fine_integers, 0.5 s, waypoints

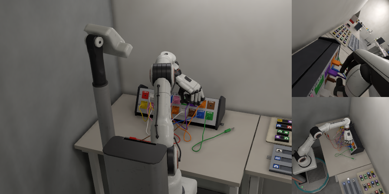R 685 65 132, -9 0 -100, -2 -100 0, 7, tips 24 47 155, 25 89 157, 9 62 105, -14 57 94, -31 55 85. Base. Camera -960 -418 1178, 79 36 -50, 38 -92 -7
68488,6510,13184,31358,-394,-1404,702,2439,4679,15469,2479,8864,15720,890,6157,10498,-1390,5680,9357,-3061,5518,8468,0,0,0

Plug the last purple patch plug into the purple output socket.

68552,6688,12980,31381,-445,-1398,0,2442,5190,15478,2569,7741,15725,923,6179,10503,-1382,5653,9326,-3034,5537,8495,-6,-11,2
